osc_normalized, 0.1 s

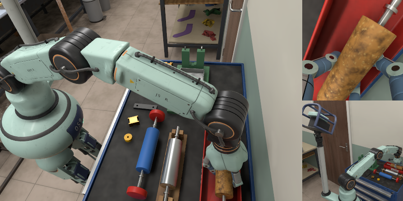R 667 -270 987, 14 -2 -99, 98 -17 14, 38, tips 0 -28 151, 20 17 150, -21 17 150. Base. Camera 542 -523 1572, -13 67 -74, 99 6 -12

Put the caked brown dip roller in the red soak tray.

[0.002, 0.000, -0.010, 0.000, 0.000, 0.000, 0.67, 0.000, -0.072, 0.031, -0.006, 0.053, 0.007, 0.006, 0.052, 0.006, 0.000, 0.000, 0.000]
